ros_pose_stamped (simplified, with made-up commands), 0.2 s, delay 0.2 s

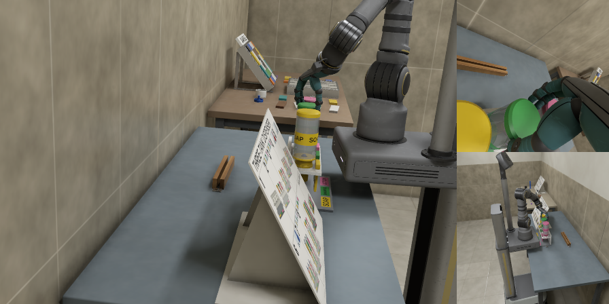R 278 109 245, -6 -8 -99, 57 -82 3, 57, tips 13 5 104, 20 74 105, 5 74 106. Base. Camera 432 1564 539, 3 -96 -29, -100 -5 6
pose: {position: {x: 0.2779, y: 0.1092, z: 0.2446}, orientation: {x: 0.953, y: 0.298, z: -0.042, w: 0.031}}
gripper: {position: 0.0571}
thumb: {thumb_x: 0.0128, thumb_y: 0.0048, thumb_z: 0.1042}
index: {index_x: 0.0199, index_y: 0.0745, index_z: 0.1054}
middle: {middle_x: 0.0051, middle_y: 0.0745, middle_z: 0.1056}
base: {forward: 0.0000, left: 0.0000, turn_left: 0.000}

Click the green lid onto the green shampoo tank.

pose: {position: {x: 0.2464, y: 0.1117, z: 0.2880}, orientation: {x: 0.953, y: 0.298, z: -0.042, w: 0.031}}
gripper: {position: 0.0806}
thumb: {thumb_x: 0.0128, thumb_y: -0.0089, thumb_z: 0.1038}
index: {index_x: 0.0199, index_y: 0.0876, index_z: 0.1050}
middle: {middle_x: 0.0051, middle_y: 0.0886, middle_z: 0.1051}
base: {forward: 0.0001, left: 0.0001, turn_left: 0.000}
